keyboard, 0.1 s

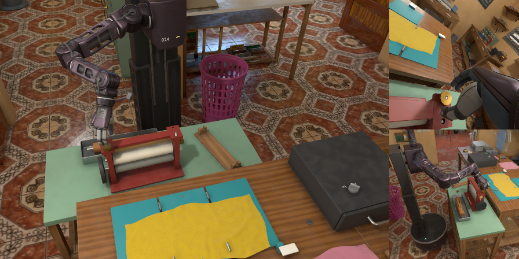R -291 830 887, 0 100 0, -21 0 -98, 45, tips 12 11 105, 20 68 105, 5 68 105, -8 34 56, -18 33 50. Base. Camera 1080, 1 66 75, 100 -2 0

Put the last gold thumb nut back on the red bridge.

> d10 w9 q4
